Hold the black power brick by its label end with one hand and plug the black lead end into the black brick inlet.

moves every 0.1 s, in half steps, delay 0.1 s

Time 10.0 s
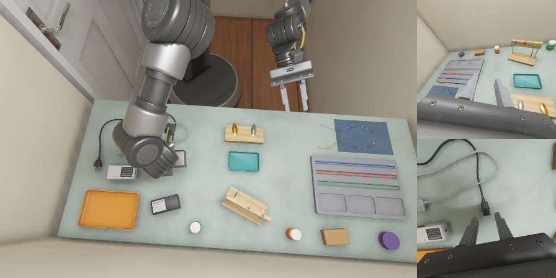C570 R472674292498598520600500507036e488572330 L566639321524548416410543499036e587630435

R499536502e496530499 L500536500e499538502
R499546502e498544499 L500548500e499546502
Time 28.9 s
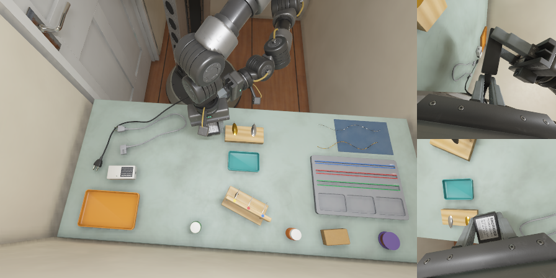C570 R506663314514598483402512484045e534567365 L501658336420514442491401488011e576648436

hold
hold
L499500504500500500529
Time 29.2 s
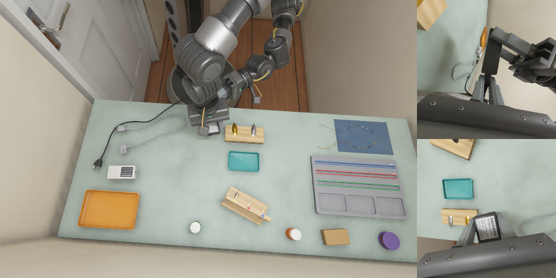C570 R506663314514598483402512484045e534567365 L501658336420514442491401489011e576648436

hold
hold
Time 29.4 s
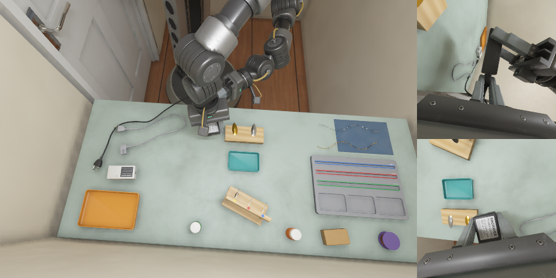C570 R506663314514598483402511485045e534567365 L501658336420514442491401489023e576648436

L501500502
R500498500
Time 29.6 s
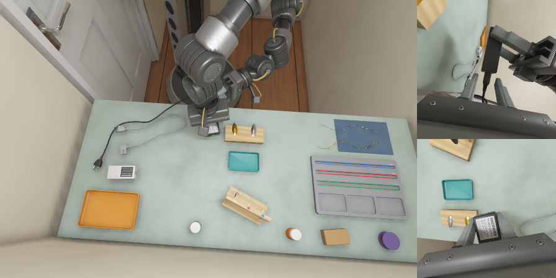C570 R506663314514597483402511485045e534568365 L501658336420514442491401489040e576648437

hold
L516496515
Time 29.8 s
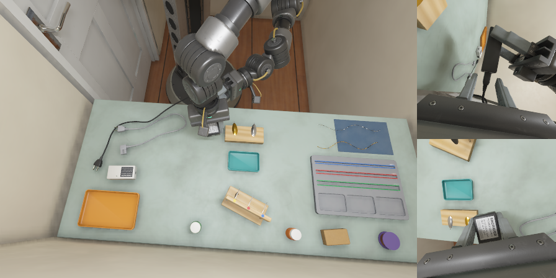C570 R506663314514597482402511485045e534568365 L501658336420514442491401489040e576649437

L545488538
L567484555
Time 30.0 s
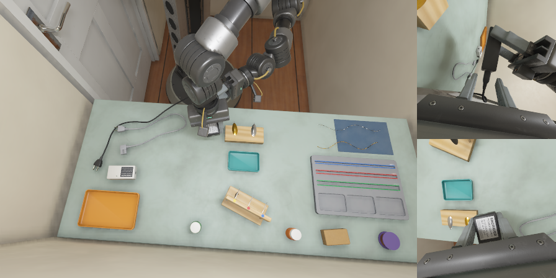C570 R506663314514597483402511485045e534568365 L503658338420514442491401488040e577649437

L571482558
L553486547e553514540
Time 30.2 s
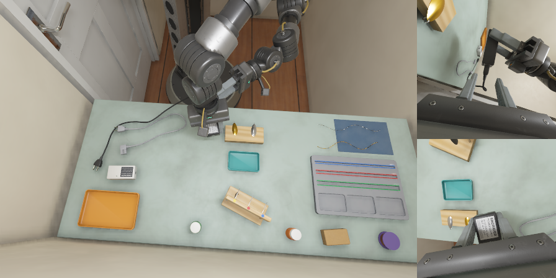C570 R506663314514597483402511485045e534568365 L511656344420514442491401488040e583652443

L528492527
L508496509
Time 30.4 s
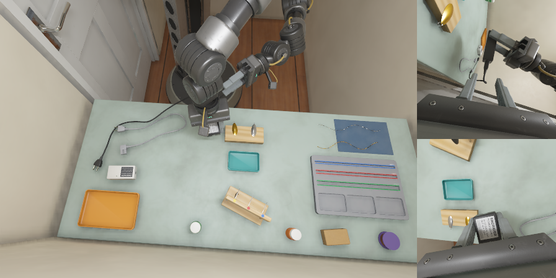C570 R506663314514597482402511485045e534568365 L516655348420514441491401488040e588654447

hold
hold
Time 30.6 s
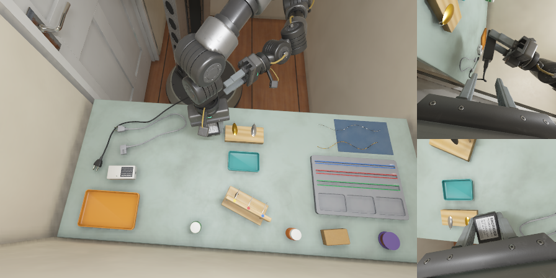C570 R506663314514597483402511485045e534568365 L516655349420514442491401488040e590654448

hold
R480504477498498501500
R458512450495498503500
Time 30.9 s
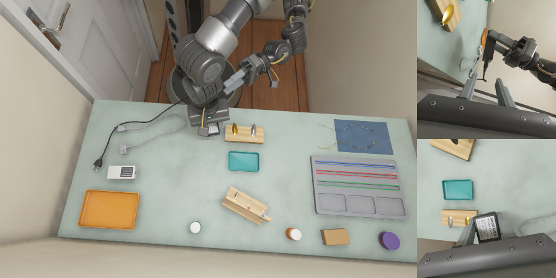C570 R506663314514597482402511485045e534568365 L516655349420514442491401489040e590654448

R438520426494500505500
R430522417492500506500e448526437
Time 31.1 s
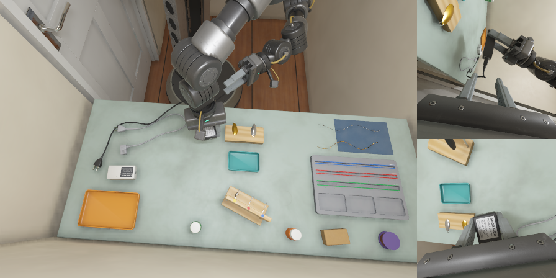C570 R501665308513597481402510484045e529571358 L516654349420514442491401489040e590654448

R426520412490500505500e443526438
R425520414490500505500e440526441
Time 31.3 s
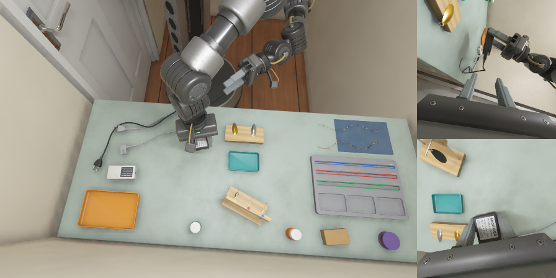C570 R493667299511597478402507483045e523574351 L516655349420514442491401488040e590654448

R427522414490500507500e436532442
R430526417492500506500
